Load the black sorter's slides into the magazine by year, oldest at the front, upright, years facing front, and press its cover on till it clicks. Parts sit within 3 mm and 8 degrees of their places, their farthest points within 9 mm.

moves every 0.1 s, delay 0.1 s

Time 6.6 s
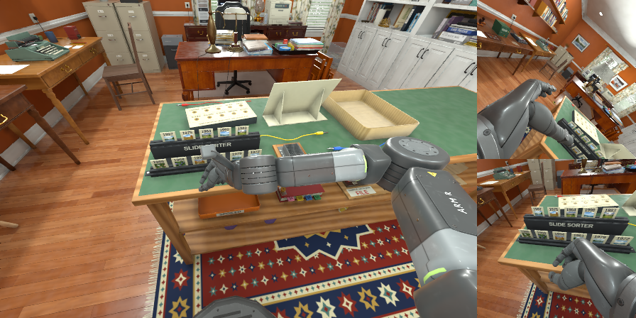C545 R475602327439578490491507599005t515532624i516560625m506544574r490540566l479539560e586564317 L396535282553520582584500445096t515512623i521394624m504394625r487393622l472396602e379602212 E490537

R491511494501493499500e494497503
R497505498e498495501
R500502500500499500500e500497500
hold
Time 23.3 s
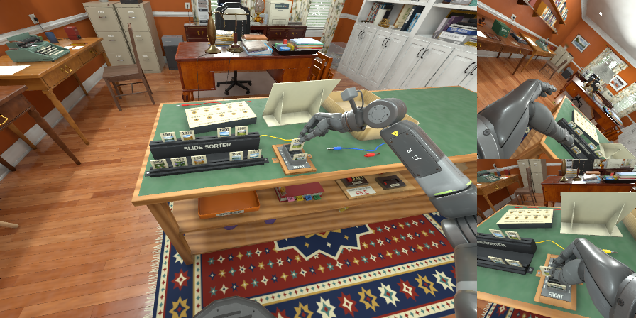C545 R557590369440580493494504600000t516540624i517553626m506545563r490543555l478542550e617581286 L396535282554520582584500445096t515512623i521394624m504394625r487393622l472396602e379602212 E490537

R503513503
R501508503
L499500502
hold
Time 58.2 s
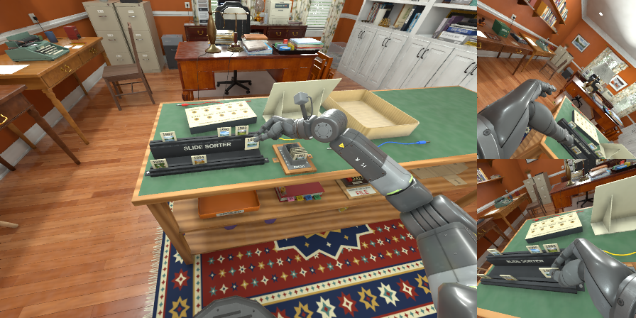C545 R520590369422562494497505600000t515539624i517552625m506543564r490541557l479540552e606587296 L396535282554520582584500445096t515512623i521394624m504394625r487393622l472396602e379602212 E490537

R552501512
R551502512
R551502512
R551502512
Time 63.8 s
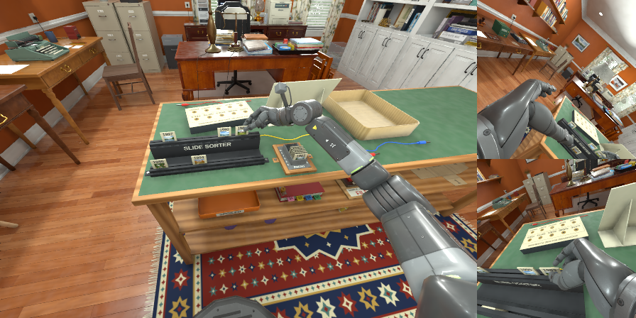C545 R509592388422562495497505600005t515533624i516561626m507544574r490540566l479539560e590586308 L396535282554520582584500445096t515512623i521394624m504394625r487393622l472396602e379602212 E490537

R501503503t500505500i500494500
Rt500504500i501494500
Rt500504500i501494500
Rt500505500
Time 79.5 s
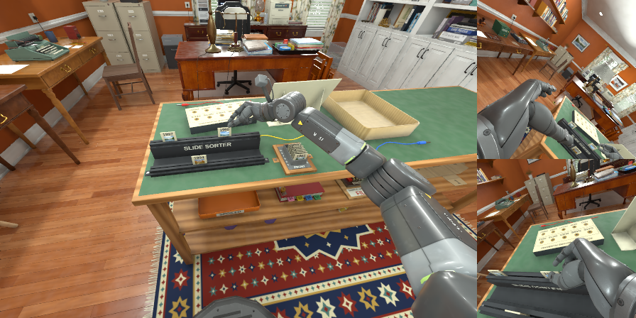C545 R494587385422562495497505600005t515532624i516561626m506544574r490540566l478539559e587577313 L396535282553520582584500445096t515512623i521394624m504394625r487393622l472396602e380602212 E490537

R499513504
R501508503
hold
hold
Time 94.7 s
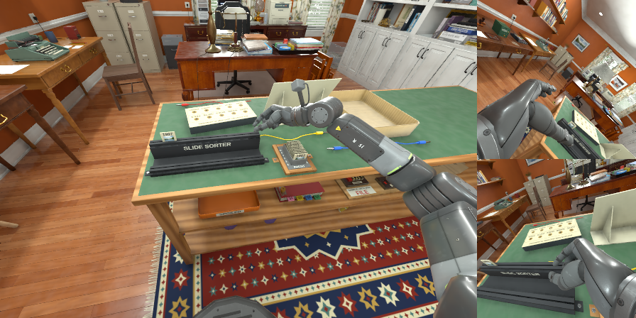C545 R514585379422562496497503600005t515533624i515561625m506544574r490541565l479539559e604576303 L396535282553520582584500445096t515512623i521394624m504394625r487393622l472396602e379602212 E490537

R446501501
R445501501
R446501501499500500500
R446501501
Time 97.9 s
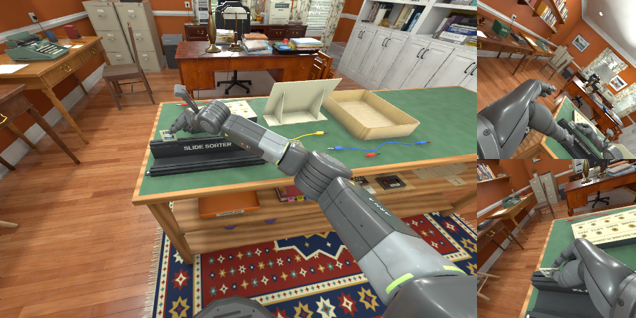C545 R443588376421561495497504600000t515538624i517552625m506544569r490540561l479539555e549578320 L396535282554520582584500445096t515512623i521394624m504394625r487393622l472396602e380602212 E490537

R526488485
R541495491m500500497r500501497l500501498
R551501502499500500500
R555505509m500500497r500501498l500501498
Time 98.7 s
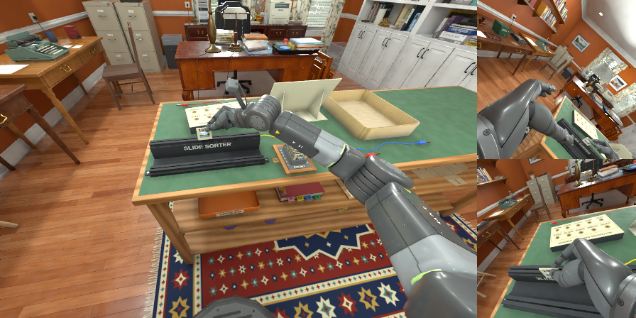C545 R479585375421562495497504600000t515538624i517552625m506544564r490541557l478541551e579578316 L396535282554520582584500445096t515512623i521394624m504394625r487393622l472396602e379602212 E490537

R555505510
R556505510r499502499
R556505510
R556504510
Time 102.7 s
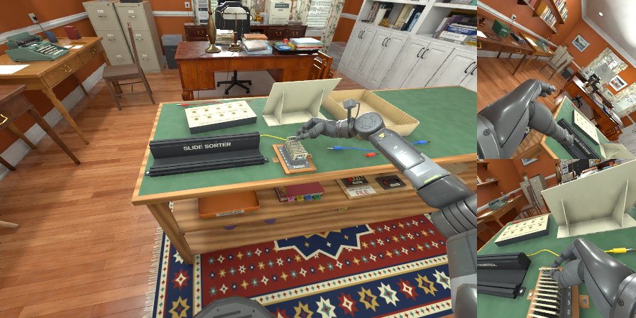C545 R558600385421561495497504600000t515538624i517553626m506545563r490543556l478542551e614578292 L396535282553520582584500445096t515512623i521394624m504394625r487393622l472396602e379602212 E490537

R501500503t501498500i500502500
R501498503t500497500i499503500
R501492503t500496500i499507500m500500502r500498504l500499503
R501487503t500497500m500499507
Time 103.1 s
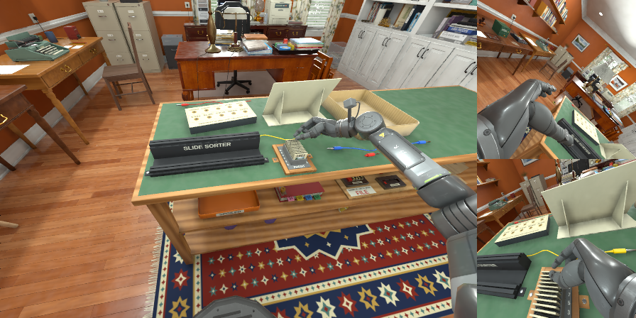C545 R558599385421561495497504600000t515535624i516555625m506545563r490543556l478542551e614578292 L396535282553520582584500445096t515512623i521394624m504394625r487393622l472396602e379602212 E490537

R501485503m500500505r500498507l501498506
R501486502m500500502r500500504l501499503
R501492502m500500502r500500504l500500503
R501498503l500500502
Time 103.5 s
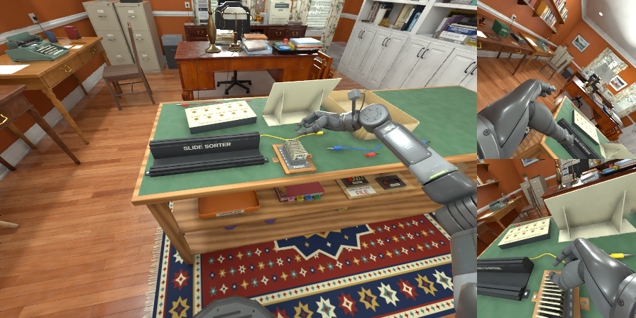C545 R558592385421561495497504600005t515532624i516561626m507544568r490541563l478540556e615576292 L396535282553520582584500445096t515512623i521394624m504394625r487393622l472396602e379602212 E490537

Rm500500502r500500502
Rm500500502l501500501
R501501503m500500502r500499501l501500501
R501496503500500501500m500500502r500499501e511492486 L499496502e501497501
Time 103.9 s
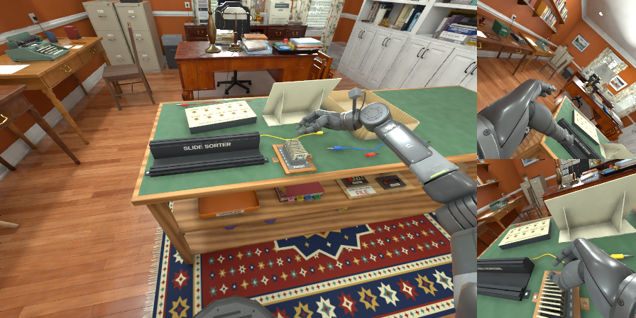C545 R558592385421561495497504600005t515532624i516561626m507544571r490541565l478540558e615576292 L396535282554520582584500445096t515512623i521394624m504394625r487393622l472396602e379602212 E490537

R501489502m500500502e510487485 L499489501e501490501
R501481502l500499501e508481485 L500482500501500500500e502484500
R501477502m500500501e507478486 L500477500e501478499
R501473503e507475486 L500473502e498472498
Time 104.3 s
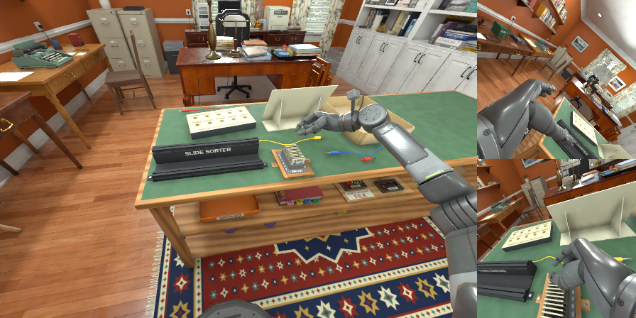C543 R557591388420560495496504600005t515532624i516561626m507544573r490540566l479539559e613578295 L396535284553520582584501445096t515512623i521394624m504394625r487393622l472396602e378603215 E490537

R501477504500501500500e508475486 L499476503e499474498
R501481504e509476485 L499479503e501478498
R501483504e509477485 L499481503e503481498
R501481504e509476486 L499480503e503480498
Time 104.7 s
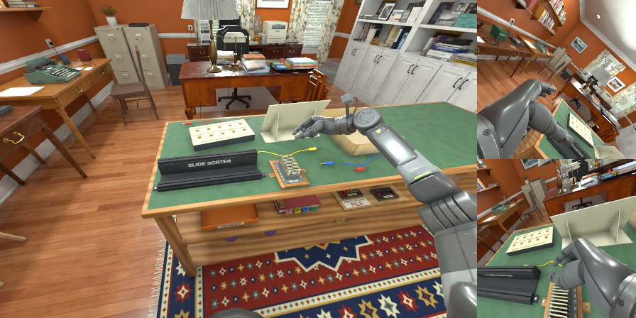C541 R556591393420560495497504600005t515532624i516561626m507544574r490540566l478539560e610580301 L395535290553520582584500445096t515512623i521394624m504394625r487393622l472396602e377603219 E490537

R502482504e510476486 L499480503e503480498
R501483504e510477486 L500480503e502481499
R501483504e511478486 L500481503e503481499
R501483504e511478486 L499481504e503481499
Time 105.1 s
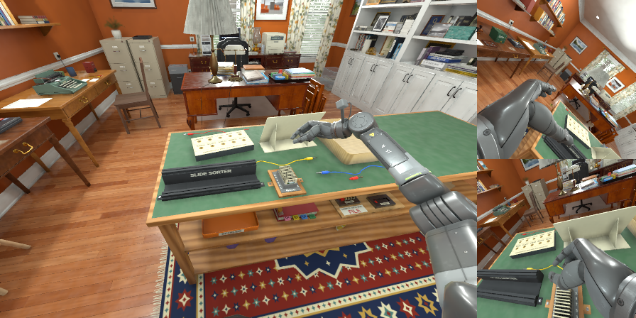C539 R555593398420560495497504600005t515532624i516561626m507544574r490540566l478539560e607581305 L394536294553520582584501445096t515512623i521394624m504394625r487393622l472396602e377604222 E490537

R502483504e511477486 L499481504e503481499
R502483505e511478486 L499481504499500500500e503482500
R502486505e511479485 L499484503e506484500
R501491505e512482485 L499488503e508490500
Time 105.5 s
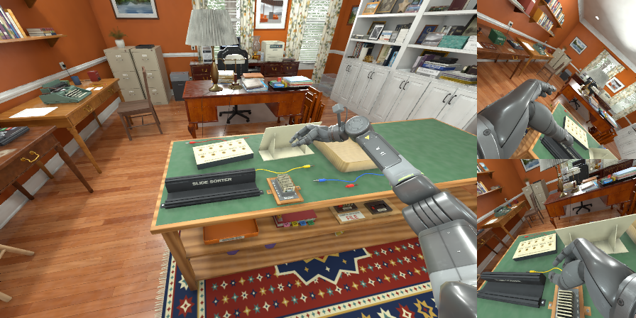C538 R555594401420560495497504600005t515532624i516561626m507544574r490540566l478539560e604582308 L393538298553520582584500445096t515512623i521394624m504394625r487393622l472396602e377605225 E490537

Re514491485
hold
hold
hold
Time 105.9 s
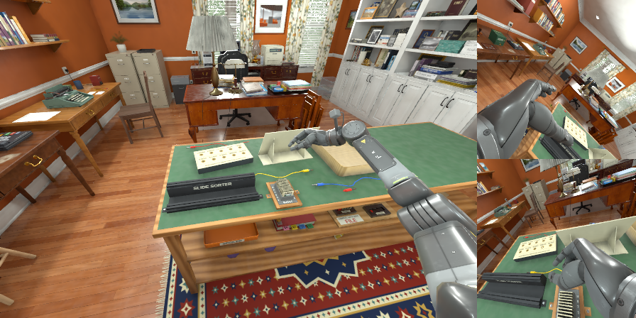C537 R554597402420560495497504600005t515532624i516561626m507544574r490540566l478539560e602583309 L393540299553521582584500446096t515512623i521394624m504394625r487393622l472396602e379606226 E490537

L499499503
E498499
E484501
E456505
E421510
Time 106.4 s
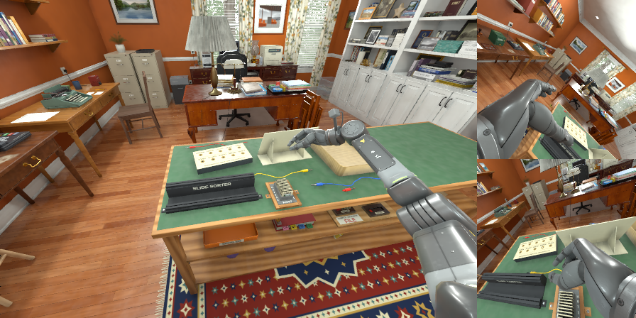C537 R552597403420560494496504600005t515532624i516561626m507544574r490540566l478539560e602582311 L392540298552521583585500447096t515512623i521394624m504394625r487393622l472396602e378606225 E489537

E392514
E375516
E377516
E395513
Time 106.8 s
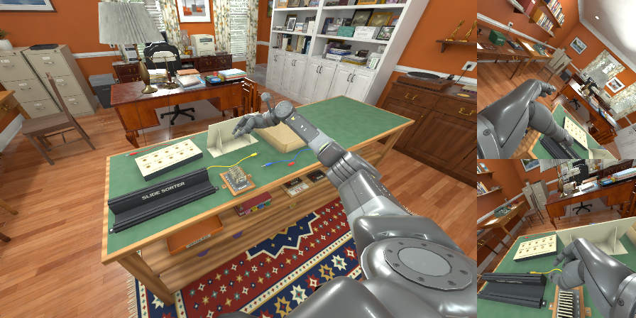C540 R484596411428560465459504591005t515532624i516561626m507544574r490540566l478539560e564581343 L374539253517521596598500482096t515512623i521394624m504394625r487393622l472396602e389605180 E467540

E429509
hold
hold
hold
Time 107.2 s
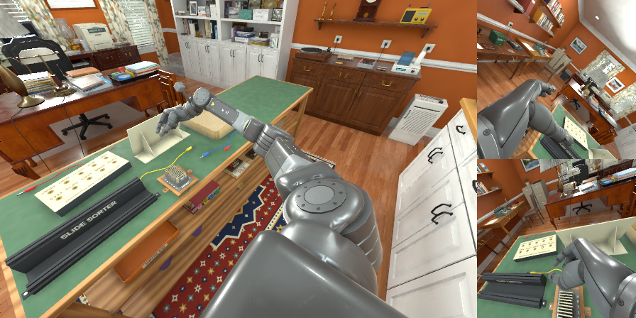C543 R420595393446560442429504570005t515532624i516561626m507544574r490540566l478539560e519581359 L374538207482521596598500519096t515512623i521394624m504394625r487393622l472396602e414604144 E446543

hold
hold
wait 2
B500498503
B500493511
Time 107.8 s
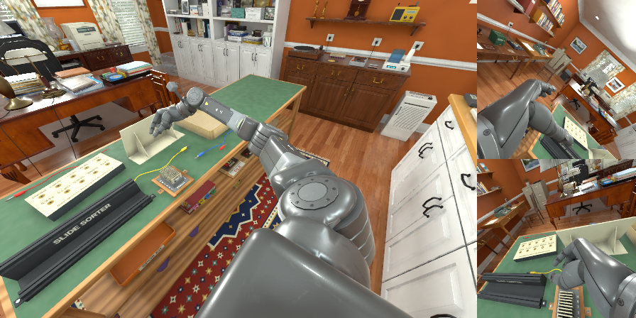C543 R417595392447560441428504569005t515532624i516561626m507544574r490540566l478539560e517580359 L374538205480521596598500520096t515512623i521394624m504394625r487393622l472396602e415604143 E445543

B500486522
B500479532
B501473542
B501467551
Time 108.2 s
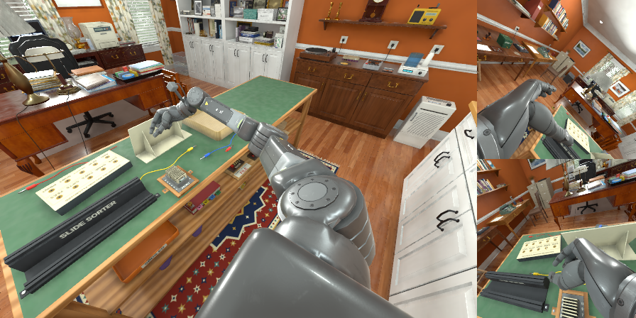C543 R417595392447560441428504569005t515532624i516561626m507544574r490540566l478539560e518581359 L375538205480520596598500520096t515512623i521394624m504394625r487393622l472396602e414604144 E445543

B501462559
B501458565
B502453572
B503451576
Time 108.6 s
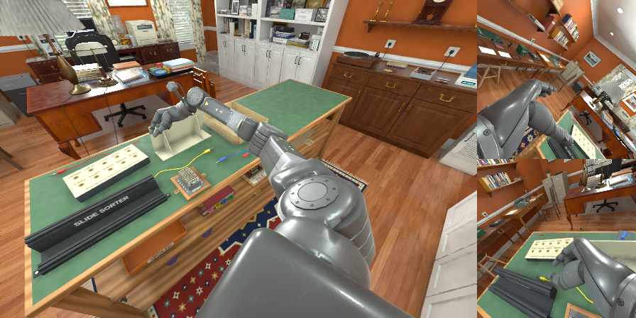C543 R417595392447560441428504569005t515532624i516561626m507544574r490540566l478539560e519581358 L374538205480520596598500520096t515512623i521394624m504394625r487393622l472396602e411604144 E445543

B503449580
B504447583
B504446584
B505446585
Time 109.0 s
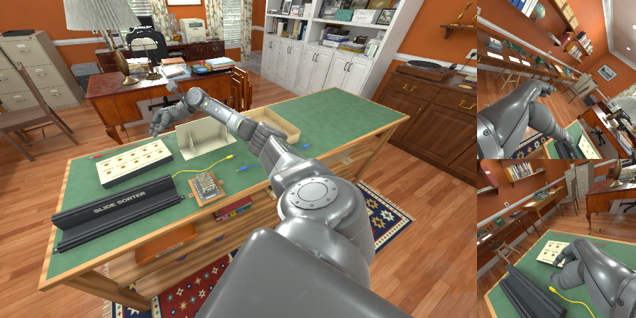C543 R417595392447560441428504569005t515532624i516561626m507544574r490540566l478539560e519581357 L374538205480521596598500520096t515512623i521394624m504394625r487393622l472396602e412604143 E445543

B506447585
B504449579
B502452574
L500500502 B501457567
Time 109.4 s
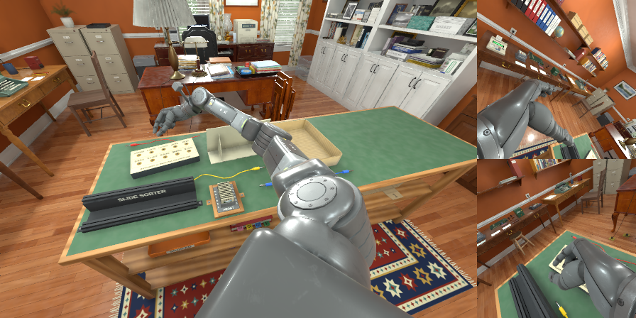C543 R421595393446560440428504569005t515532624i516561626m507544574r490540566l478539560e526581357 L379538206480520596598500520096t515512623i521394624m504394625r487393622l472396602e415603143 E445543

R494501500500500499500 B500461562
B501467554
B501473545
B500478535
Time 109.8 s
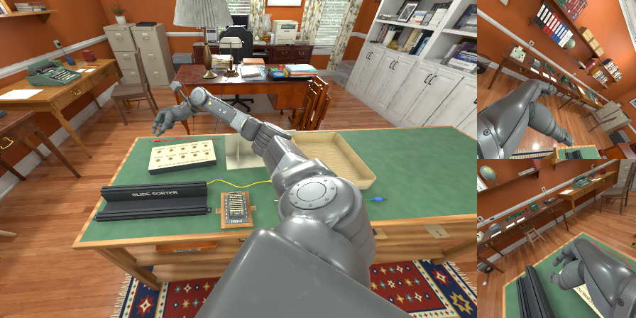C543 R421595392447560440428504569005t515532624i516561626m507544574r490540566l478539560e525581359 L378538205480520596598500520096t515512623i521394624m504394625r487393622l472396602e417604143 E445543

R500502503 B500483525
B500490515
hold
hold
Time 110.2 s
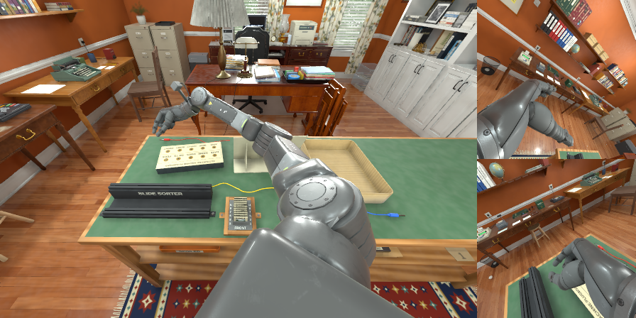C543 R421595392447560440428504569005t515532624i516561626m507544574r490540566l478539560e524581359 L379538205480520596598500520096t515512623i521394624m504394625r487393622l472396602e419604143 E445543

hold
hold
hold
hold
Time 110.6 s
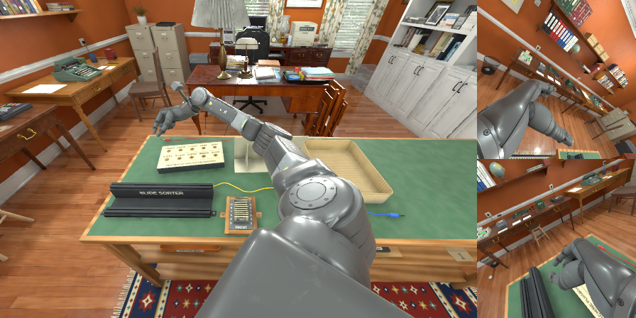C543 R421595393447560441428504569005t515532624i516561626m507544574r490540566l478539560e525581361 L379538205480520596598500520096t515512623i521394624m504394625r487393622l472396602e420604144 E445543

hold
hold
hold
hold
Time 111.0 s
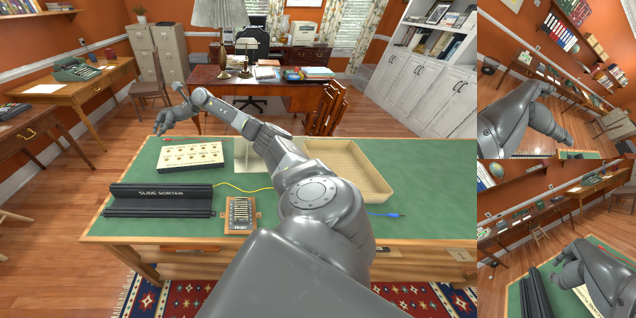C543 R421595393447560441428504569005t515532624i516561626m507544574r490540566l478539560e525581360 L379538205480520596598500520096t515512623i521394624m504394625r487393622l472396602e420604143 E445543

R509502507500502498500t500499500i500502500 L500501503
R521502513500504497500t500493500i499507500
R536502519501507495500t500488500i499512500
R545502523501509493500t500484500i499516500
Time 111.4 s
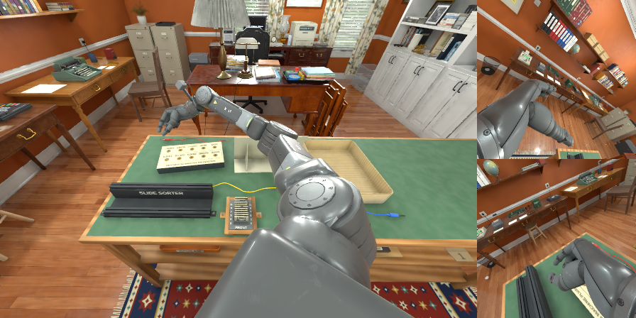C543 R427595395446562443431506572011t515528624i515565626m507544574r490540566l478539560e529580361 L379538205480520596598500520096t515512623i521394624m504394625r487393622l472396602e420604143 E445543

R551503525502510491500t500483500i500517500
R550505525502511490500t500487500i500512500
R550508526502513489500
R548510525502513489500
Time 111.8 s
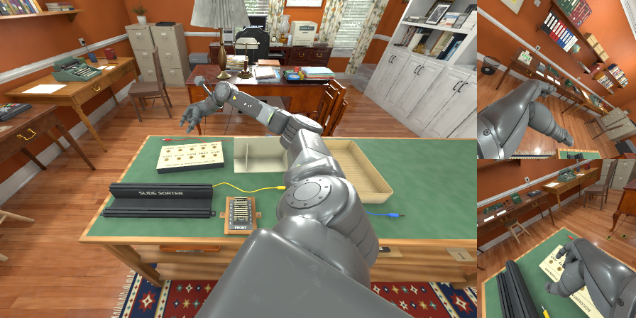C543 R448596405446570453444512582039t515510624i515584626m507544574r490540566l478539560e544574361 L379538205480520596598500520096t515512623i521394624m504394625r487393622l472396602e419604143 E445543

R547512524502514488500
R546513523502515488500
R545513523502515488500
R545513523502515487500
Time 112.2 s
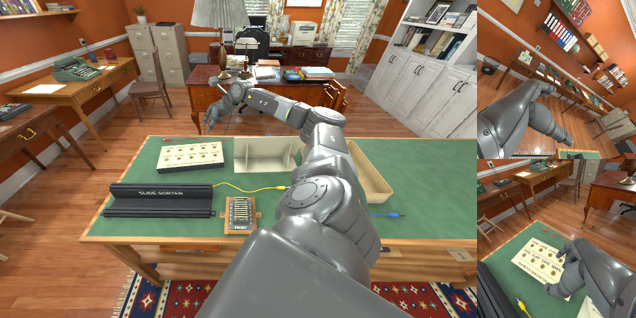C543 R468601414451580467465517592042t515508624i515585626m507544574r490540566l478539560e557567358 L379538205480520596598500520096t515512623i521394624m504394625r487393622l472396602e419604143 E445543

R544513523502515487500
R543512523502515488500
R543512523502514488500
R544513523503515487500
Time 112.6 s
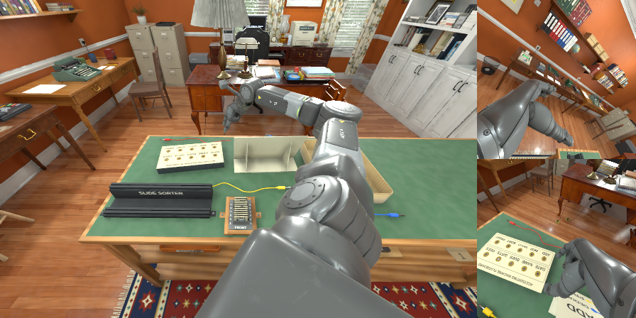C543 R487606423460589479489518598042t515508624i515585626m507544574r490540566l478539560e563561356 L379538205480520596598500520096t515512623i521394624m504394625r487393622l472396602e419604143 E445543

R543513523503515487500
R543513523503515487500
R543513523502515488500
R544513524502515488500
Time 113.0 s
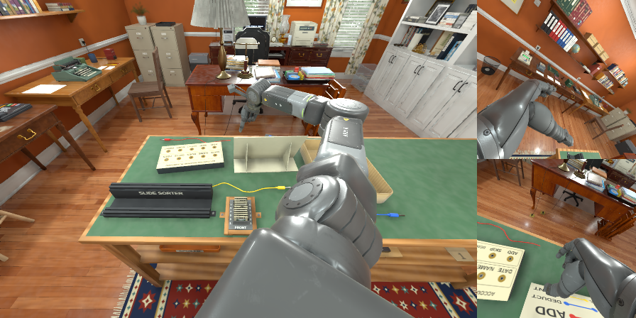C543 R506611431473596490513514598042t515508624i515585626m507544574r490540566l478539560e566559355 L379538205480520596598500520096t515512623i521394624m504394625r487393622l472396602e419604143 E445543

R544513525502515487500
R544514525503515487500
R543515525503514488500
R543517525503513489500
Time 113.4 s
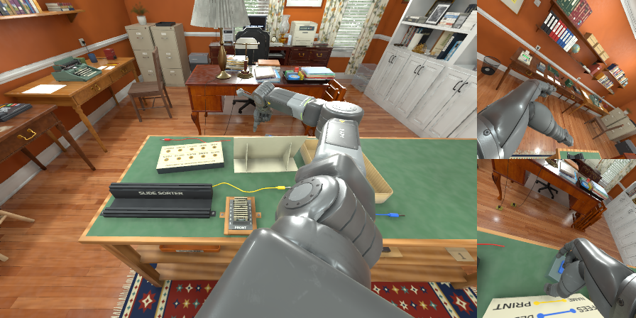C543 R525617440489599497536507593042t515508624i515585626m507544574r490540566l478539560e564561356 L379538205480520596598500520096t515512623i521394624m504394625r487393622l472396602e419604143 E445543

R537520522502510492500
R528523519501506495500
R521525516
R517525514501501499500
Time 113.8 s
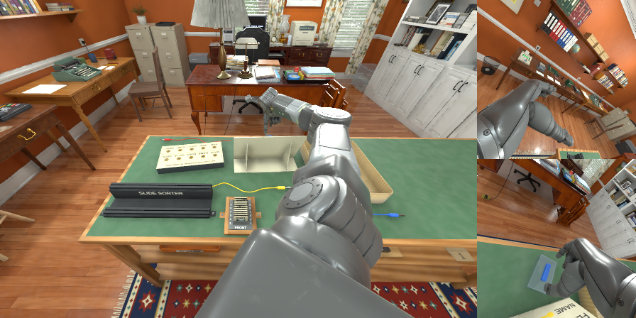C543 R540625447499600499548501588042t515508624i515585626m507544574r490540566l478539560e560566357 L379538205480520596598500520096t515512623i521394624m504394625r487393622l472396602e419604143 E445543

R512520511
R507514509
hold
R501504506
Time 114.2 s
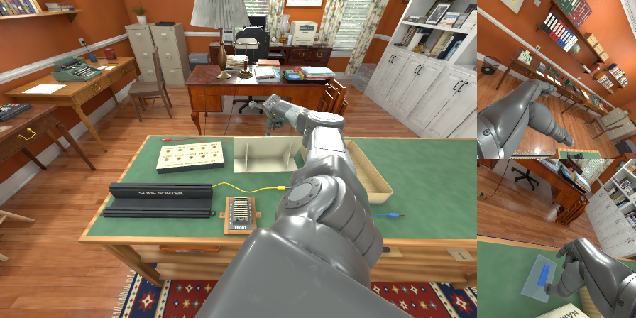C543 R545631449500600500548500588042t515508624i515585626m507544574r490540566l478539560e558570357 L379538205480520596598500520096t515512623i521394624m504394625r487393622l472396602e419604143 E445543

hold
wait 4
R501502505
hold
hold
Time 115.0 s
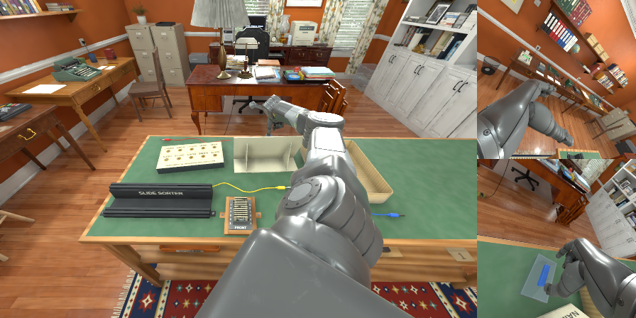C543 R545632449500600500548500588042t515508624i515585626m507544574r490540566l478539560e558570357 L379538205480520596598500520096t515512623i521394624m504394625r487393622l472396602e419604143 E445543

hold
R497507503500497500500
R494512501500494500500
R494516500500493500500
R497516502500495500500
